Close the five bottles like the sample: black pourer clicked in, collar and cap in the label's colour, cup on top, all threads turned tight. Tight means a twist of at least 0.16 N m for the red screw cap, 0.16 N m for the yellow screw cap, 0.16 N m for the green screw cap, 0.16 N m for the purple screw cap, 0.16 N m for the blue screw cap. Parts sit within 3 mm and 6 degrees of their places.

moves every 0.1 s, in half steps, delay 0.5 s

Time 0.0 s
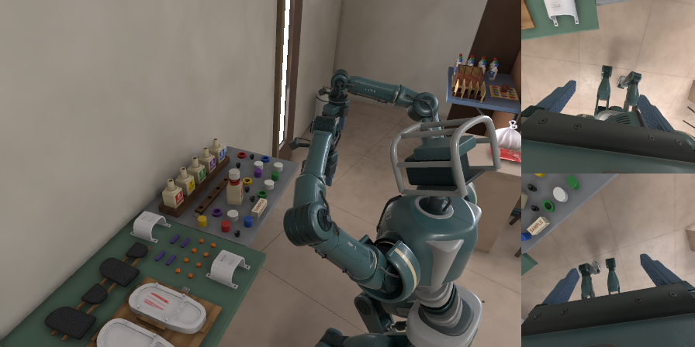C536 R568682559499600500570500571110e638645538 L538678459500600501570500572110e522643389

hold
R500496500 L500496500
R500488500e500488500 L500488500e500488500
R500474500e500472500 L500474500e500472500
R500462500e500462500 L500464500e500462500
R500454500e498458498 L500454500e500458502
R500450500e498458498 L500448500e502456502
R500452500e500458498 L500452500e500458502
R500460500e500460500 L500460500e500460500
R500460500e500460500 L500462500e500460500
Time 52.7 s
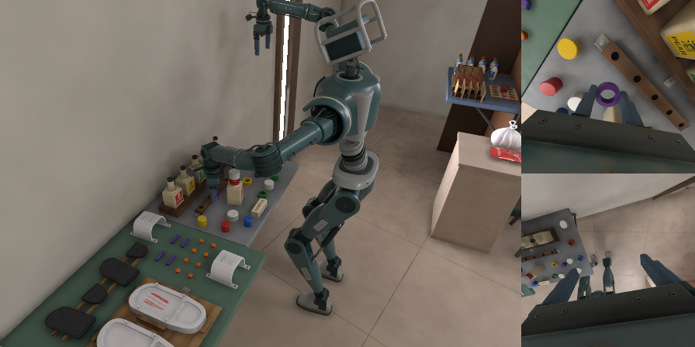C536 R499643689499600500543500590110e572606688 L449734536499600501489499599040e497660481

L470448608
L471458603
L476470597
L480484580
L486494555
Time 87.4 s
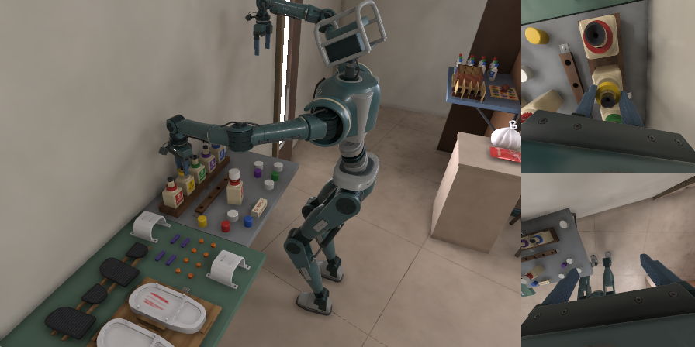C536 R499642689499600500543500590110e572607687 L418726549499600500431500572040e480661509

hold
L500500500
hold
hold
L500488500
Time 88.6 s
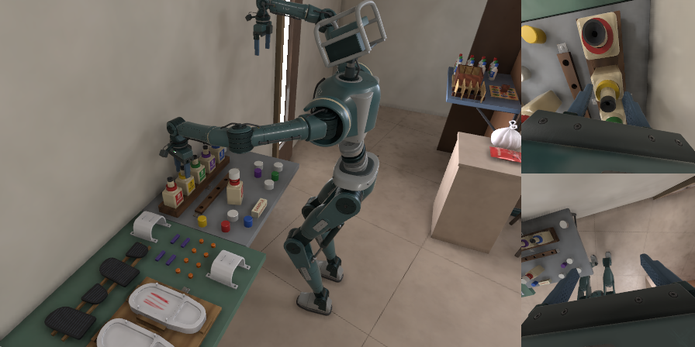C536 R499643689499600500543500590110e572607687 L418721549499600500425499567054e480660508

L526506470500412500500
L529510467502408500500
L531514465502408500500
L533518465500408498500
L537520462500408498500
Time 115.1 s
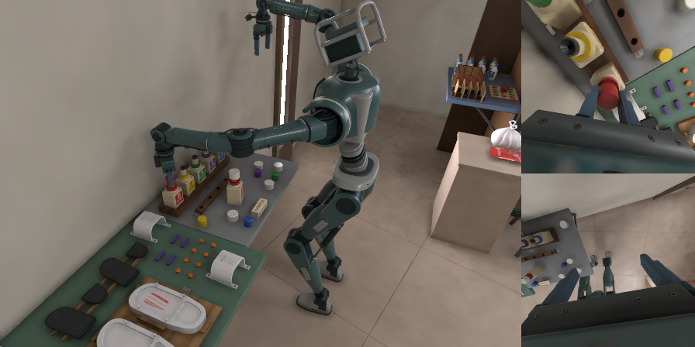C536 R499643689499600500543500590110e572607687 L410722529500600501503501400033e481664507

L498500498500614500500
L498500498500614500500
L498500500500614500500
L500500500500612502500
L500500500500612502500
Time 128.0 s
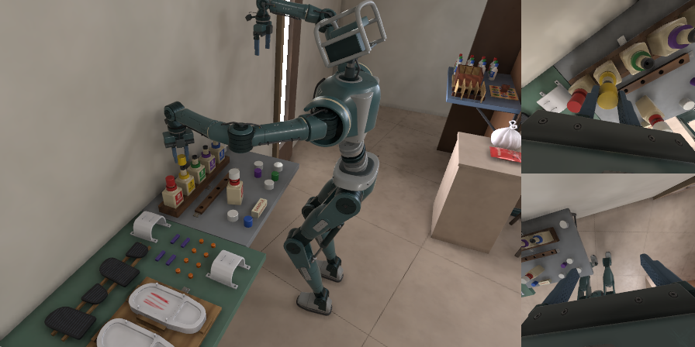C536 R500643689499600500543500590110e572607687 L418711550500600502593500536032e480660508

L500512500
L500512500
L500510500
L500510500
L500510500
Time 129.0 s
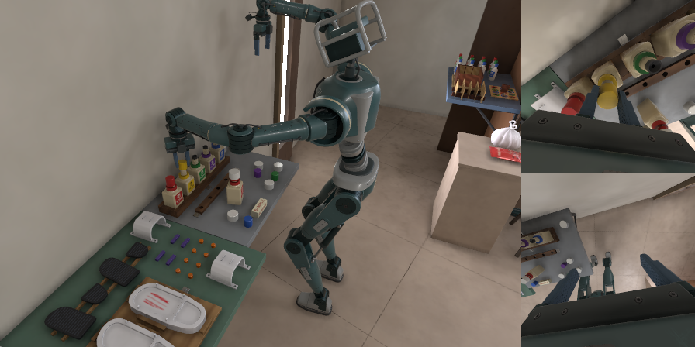C536 R500643689499600500543500590110e572607687 L418717550499600501593500537032e480661508

L500512500
L500514500
L500500500
hold
hold
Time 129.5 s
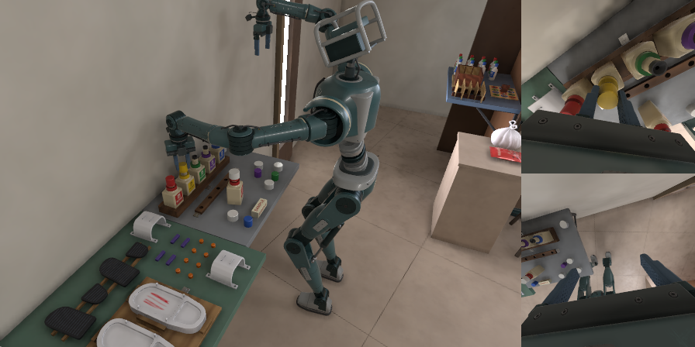C536 R500642689499600500543500590110e572607687 L418720550499600501593500537032e480662508

hold
hold
hold
L500502500500546500500
L502504500500592500500
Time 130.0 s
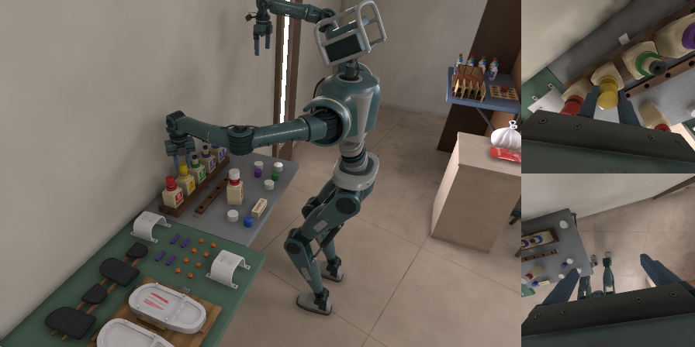C536 R499643689499600500543500590110e572607687 L418720550499600501593500537032e480662508

L502506500500610500500
L502506500500610500500
L502506498500610500500
L502506498500610500500
L502506498500610500500
L502506498500610500500
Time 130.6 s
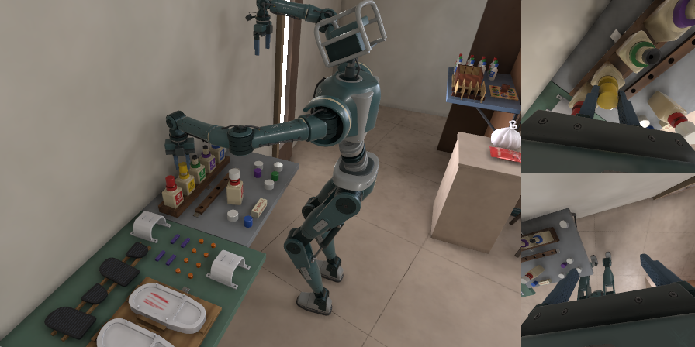C536 R500642689499600500543500590110e572607687 L418720550500600501599500483032e480662508

L500506498500610500500
L500506498500610500500
L499506496500612500500
L499506496500612500500e503494495
L500506498500610502500
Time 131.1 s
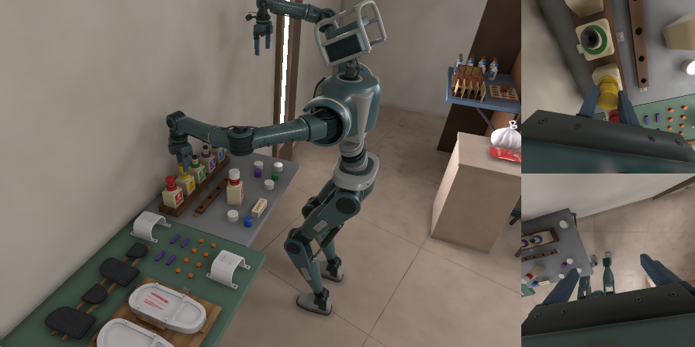C536 R500642689499600500543500590110e572607687 L419720550500600501545500411032e480663508

L498506498500610500500
L498506498500612500500
L498506498500612502500
L498506498500612502500
L498506498500610500500
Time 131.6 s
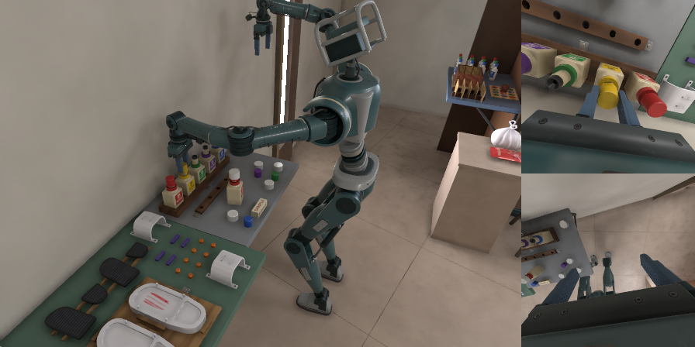C536 R500642689499600500543500590110e572607687 L419720549500600500446500416032e481662508

L498506498500610500500
L498506500500608502500
L498506500500610502500
L498506500500612500500
L498506500500610500500
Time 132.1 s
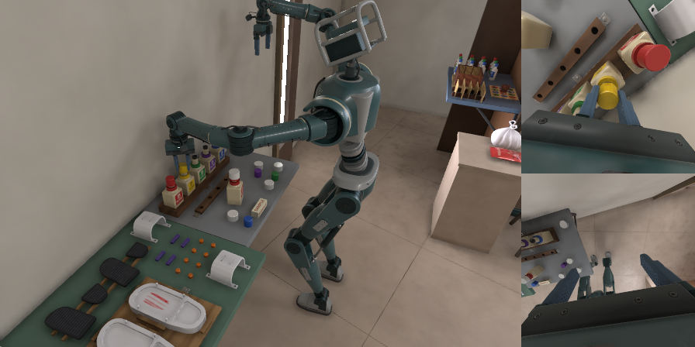C536 R500642689499600500543500590110e572607687 L418720549500600500401500515032e480663508

L498506500500610500500
L500506500500610500500
L500506500500602500500e502498498
L500506500502564500500
L500504500502522500500
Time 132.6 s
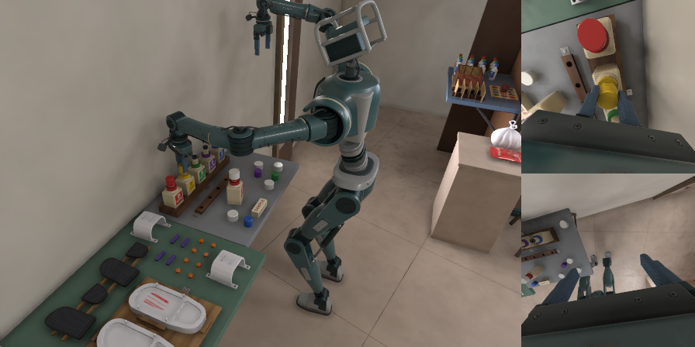C536 R500642689499600500543500590110e572607687 L418720549499600500453500588032e480663508

hold
hold
L500504500500498500512
L500504500500490500500
L500504498500450500500
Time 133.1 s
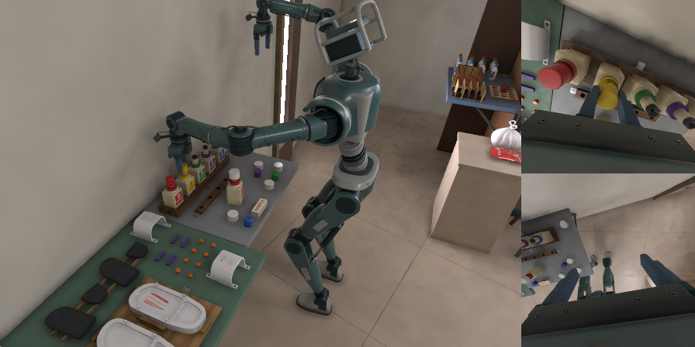C536 R500642689499600500543500590110e572607687 L418720550499600501531500595032e480663508

L500502498502408500500
L500500498502390500500
L500500498500386500500
L502500498500388500500
L502500500500386500500e498494500
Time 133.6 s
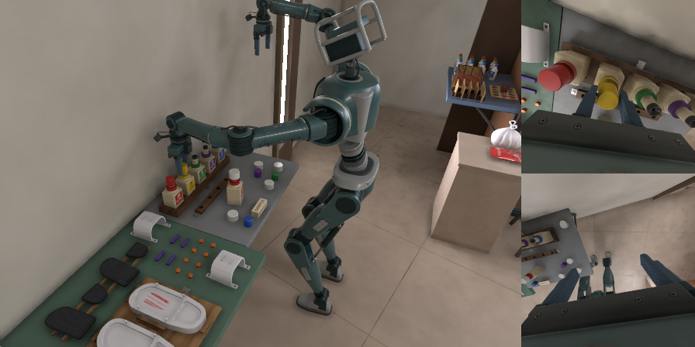C536 R499643689499600500543500590110e572607687 L418721550499600500524500597044e480663508

L502500500500384500500
L500498500500386500500
L502498500500386500500
L502500500500388500500
L502500500500388500500
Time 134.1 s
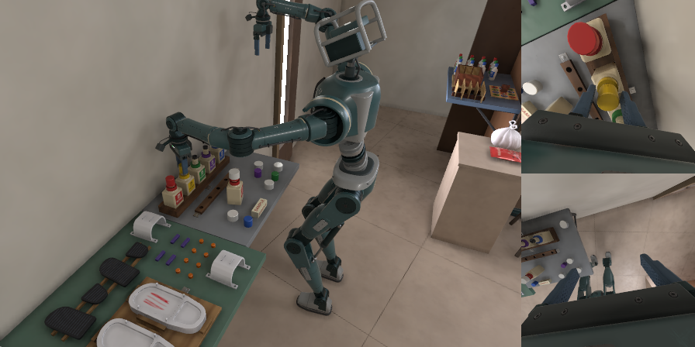C536 R499643689499600500543500590110e572607687 L418721549499600500429499570044e481663508

L500500500500386500500
L500502500500386500500
L500502502500386500500
L502500502500386500500e502494498
L500500502500386500500
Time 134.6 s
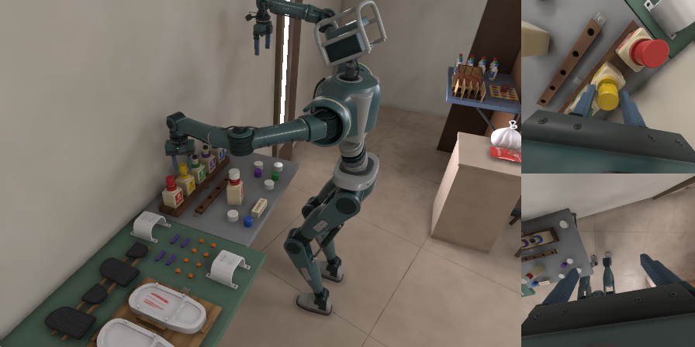C536 R500642689499600500543500590110e572607687 L418721549500600500404500471044e481663508

L500500502500384500500
L500500502500386500500
L498500500500386500500
L498500500500386500500
L498500502500386500500
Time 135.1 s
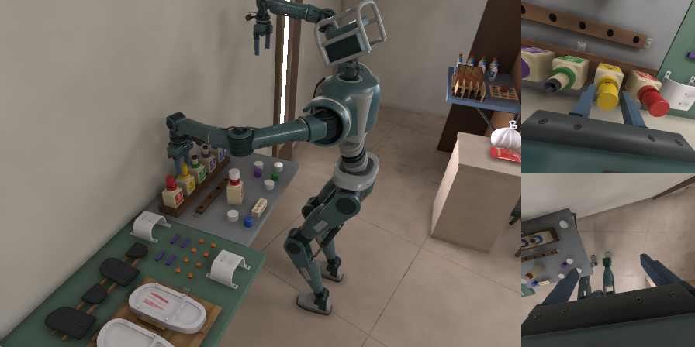C536 R500642689499600500543500590110e572607687 L418721549500600500491500400044e480662508

L498500502500386500500
L498500500502386500500e500492498
L500500500502388500500
L500500498500384500500
L498500498500394500460
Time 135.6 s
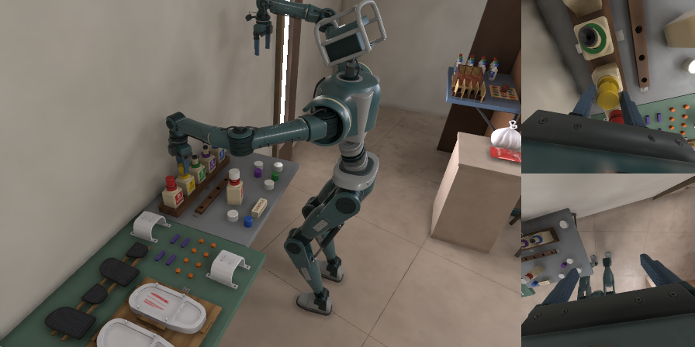C536 R500643689499600500543500590110e572607687 L418721550500600500577500436044e480663508

L500500500500436500460
L500500500500476498461
hold
L500500500500508500500
L502500500500550500500
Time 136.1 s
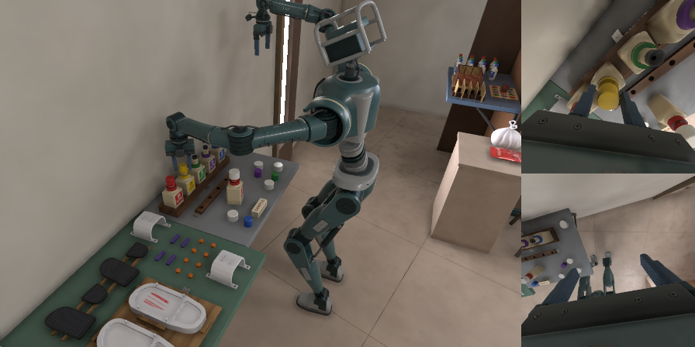C536 R500642689499600500543500590110e572607687 L418721550499600501593501536044e481662508

L502500500500592500500
L502500500500610500500
L500500500498612500500
L500500500498616500500
L502500500498614500500
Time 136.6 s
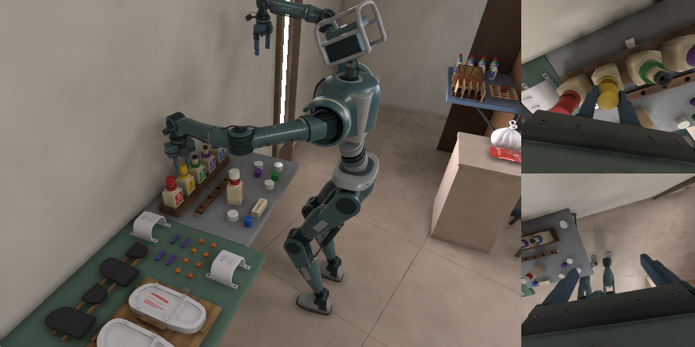C536 R500642689499600500543500590110e572607687 L418721550499600501591500541033e481662508

L502500500498612500500
L502500498500612500500
L502502498500616500500
L502500498500616500500
L502500500498614502500e498496500
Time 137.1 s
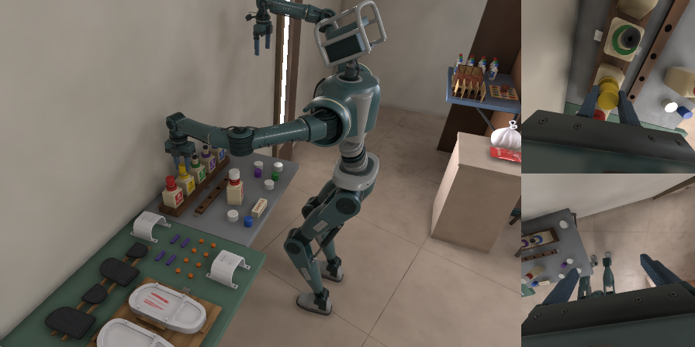C536 R499643689499600500543500590110e572607687 L418721550500600501580501440033e480663508

L500500500498614502500
L500502498500616500500
L498502498500614500500
L498502498500612502500
L498500498500614502500
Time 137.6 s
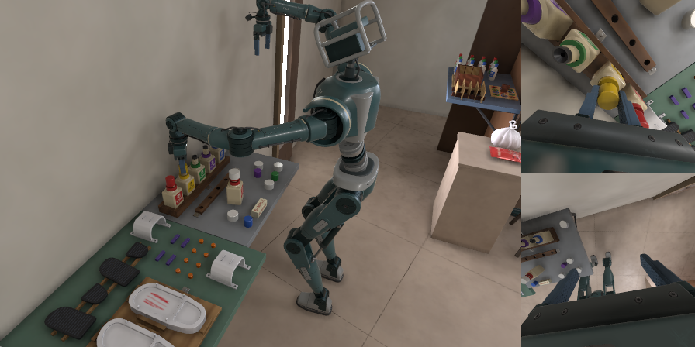C536 R499642689499600500543500590110e572607687 L418721550500600500486500401033e481663508

L498500498500614502500
L498502500500614500500
L498502500500614500500e500496500
L498502500502614500500
L498500500502614500500
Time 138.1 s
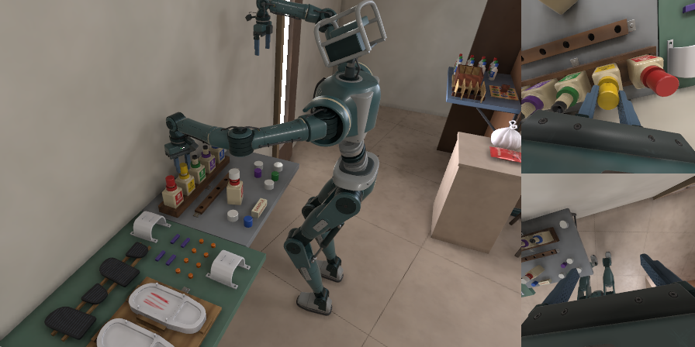C536 R500643689499600500543500590110e572607687 L418721549500600499410500456033e480663508

L498500500502614500500
L500500502502612500500
L500502502500616500500
L500502502500614500500
L500500502500604500500
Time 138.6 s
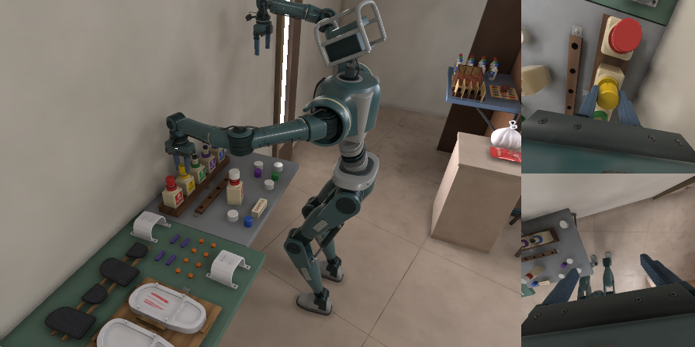C536 R500643689499600500543500590110e572607687 L418721549499600499425500566033e480663508

L500500500502566500500
L500500500502526500500
hold
L500500500500500498500
hold
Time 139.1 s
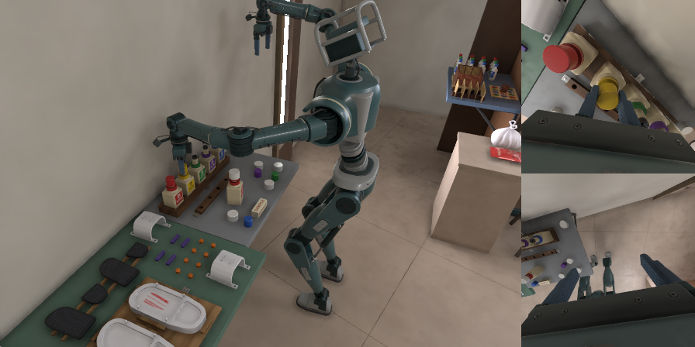C536 R500642689499600500543500590110e572607687 L418722550498600500511500599033e481663508

hold
L500500500500498500511
L500500500500490500500
L500500500500452498500
L500500500502410498500e498492502
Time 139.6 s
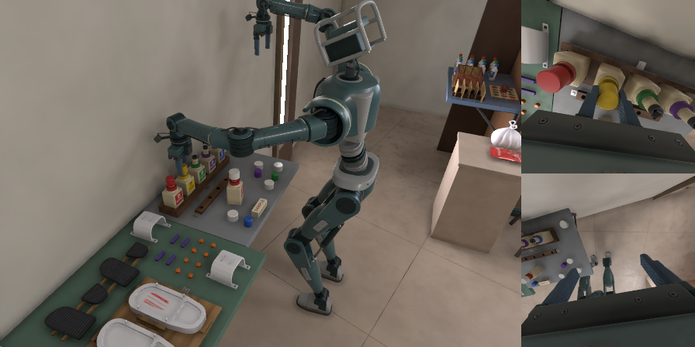C536 R500643689499600500543500590110e572607687 L418722550499600500530500595033e481664508

L500500500502390500500
L502500498500388500500
L502500498500386500500
L502500498500386500500
L502500500500388500500
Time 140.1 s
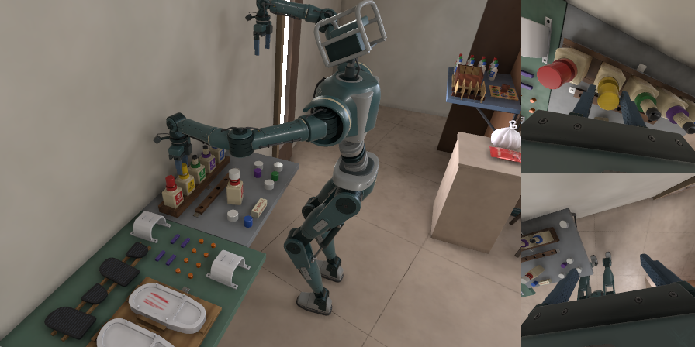C536 R500643689499600500543500590110e572607687 L418722550499600500505500600044e480663508

L502500500500386500500
L500500500500386500500
L500500500500388500500
L502500500502386500500
L502500502502386500500
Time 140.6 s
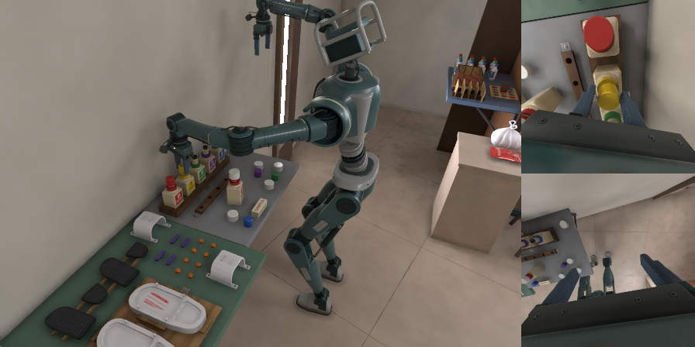C536 R499642689499600500543500590110e572607687 L418722549499600500410499544044e481663507

L500500502500388500500e498492502
L500502502500386498500
L500500502500386500500
L500500500500388500500
L500500500500386500500
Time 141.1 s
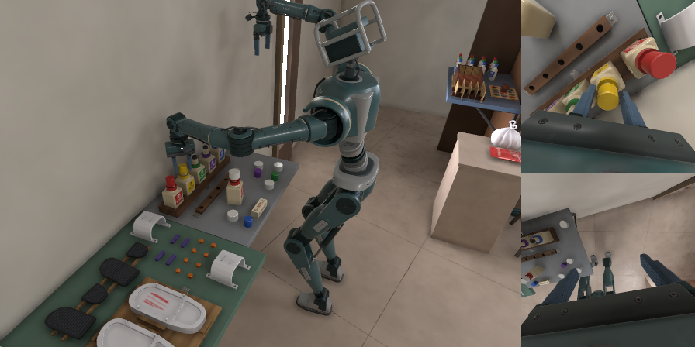C536 R499643689499600500543500590110e572607687 L418721549500600500413500451044e481663507

L500500500500386500500
L500500502500388500500
L498500502502386500500
L498500502502384500500
L498500500500384498500
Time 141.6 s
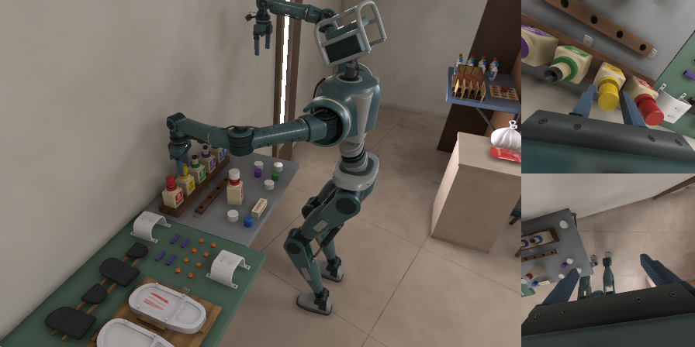C536 R500642689499600500543500590110e572607687 L418722550500600500502500400044e480663508

L500500500500388498500
L500500500500386500500
L498500500500388500500e500494500
L498500498500396500460
L500500500500432500460
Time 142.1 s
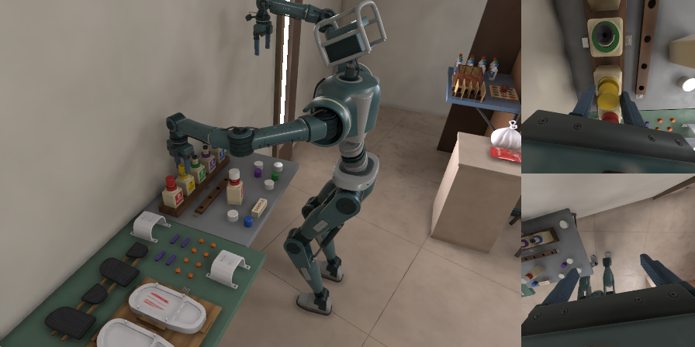C536 R500642689499600500543500590110e572607687 L418722550500600501593501464044e480663508

L500500500500476500462
hold
L500500500500508500500
L500500500500548500500
L500500500500590500500
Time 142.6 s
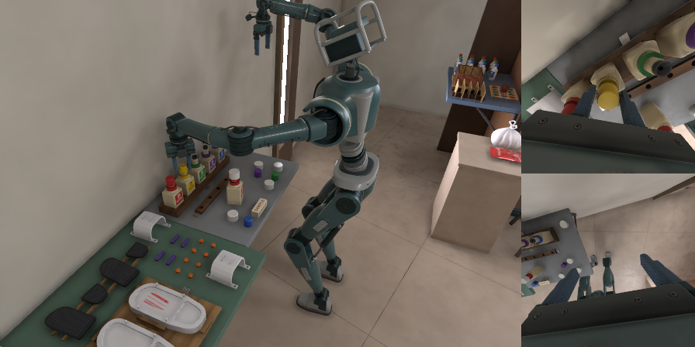C536 R500643689499600500543500590110e572607687 L418722550499600501585500552034e481663508

L502500500500610500500
L502500500500614500500
L502500500500614500500
L502500500500612500500
L502500500500614500500
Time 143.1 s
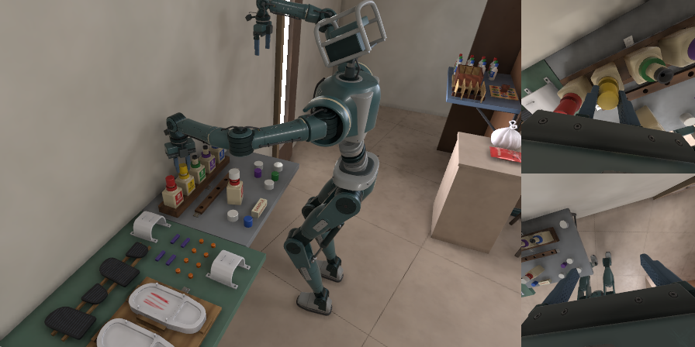C536 R500643689499600500543500590110e572607687 L418722550499600501595500532033e480663508

L502500500500616500500
L502500500500614500500
L502500500500612500500e500494500
L502500498500614500500
L502500498500614500500
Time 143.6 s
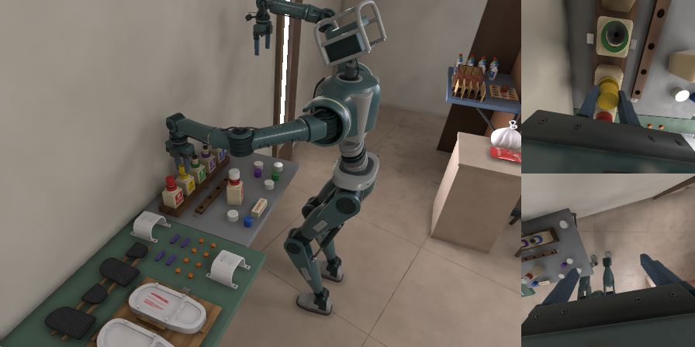C536 R499643689499600500543500590110e572607687 L418722550500600501574501432033e480664508

L500500498500612500500
L500500498500614500500
L500500498500616500500
L500500498500616502500
L500500498500612502500
